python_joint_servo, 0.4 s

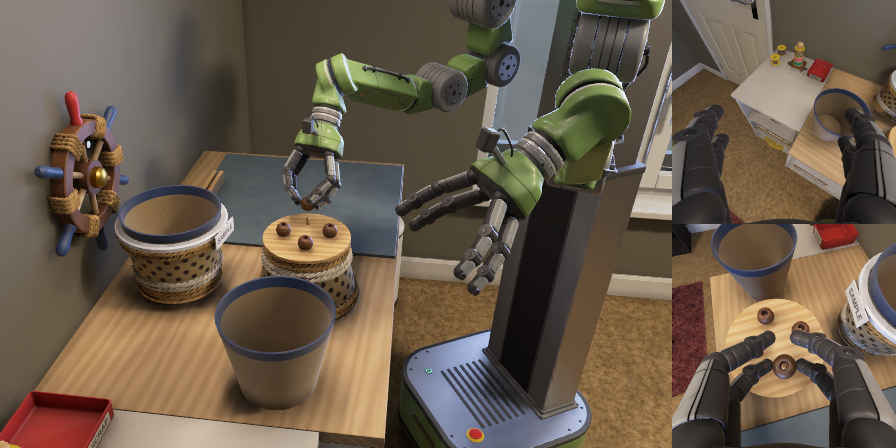R joints -15 -22 90 44 48 -92 86, 581 24 1011, 44 48 -76, 74 -68 0, 15, tips 19 -16 145, 18 15 145, -18 21 146, -18 -21 147. L joints 44 -10 89 54 69 -111 96, 559 471 1176, 79 0 -62, 0 -100 0, 126, tips 18 74 147, 18 -74 147, -18 -74 147, -18 74 147. Torso joints 723. Base. Camera 933 1034 1613, -32 -79 -53, -93 37 2
right.servo_j([-0.255, -0.391, 1.577, 0.762, 0.845, -1.605, 1.505])
right.gripper.move(0.015)
right.move_thumb(0.019, -0.016, 0.145)
right.move_index(0.018, 0.015, 0.145)
right.move_middle(-0.018, 0.021, 0.146)
right.move_ring(-0.018, -0.021, 0.147)
left.servo_j([0.772, -0.166, 1.555, 0.942, 1.206, -1.929, 1.668])
left.gripper.move(0.126)
left.move_thumb(0.018, 0.074, 0.147)
left.move_index(0.018, -0.074, 0.147)
left.move_middle(-0.018, -0.074, 0.147)
left.move_ring(-0.018, 0.074, 0.147)
torso.move(0.723)
base.move(0.000, 0.000, 0.000)

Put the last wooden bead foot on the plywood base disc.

right.servo_j([-0.258, -0.382, 1.547, 0.773, 0.838, -1.589, 1.497])
right.move_index(0.018, 0.014, 0.145)
right.move_middle(-0.018, 0.015, 0.145)
right.move_ring(-0.018, -0.015, 0.145)
left.servo_j([0.772, -0.164, 1.572, 0.924, 1.207, -1.930, 1.669])
torso.move(0.720)
